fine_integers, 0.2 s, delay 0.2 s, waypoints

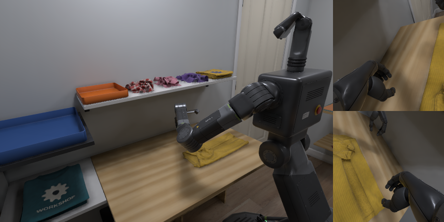R 424 -141 913, 0 0 -100, 82 57 0, 30, tips 15 24 125, 21 69 126, 4 69 125, -13 70 122, -28 72 109. L 534 199 913, 0 0 -100, -82 57 0, 30, tips 15 -24 125, 21 -69 126, 4 -69 126, -13 -69 122, -27 -72 110. Base. Camera -411 877 1493, 81 -47 -35, -52 -85 -5
42355,-14089,91270,-14504,-27841,49,2970,1514,2445,12482,2120,6893,12576,425,6938,12545,-1264,6972,12184,-2764,7178,10903,53444,19859,91318,-14517,27835,1,2957,1492,-2448,12454,2102,-6916,12561,382,-6895,12559,-1267,-6936,12195,-2719,-7182,10952,0,0,0

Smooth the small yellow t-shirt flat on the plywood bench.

41537,-14431,91183,-14494,-27788,68,2640,1514,2626,12481,2121,6722,12576,425,6749,12545,-1265,6782,12184,-2763,6985,10903,53049,17735,91199,-14693,27819,98,2517,1492,-2648,12454,2102,-6716,12561,382,-6695,12559,-1268,-6746,12195,-2719,-6982,10952,-40,12,2
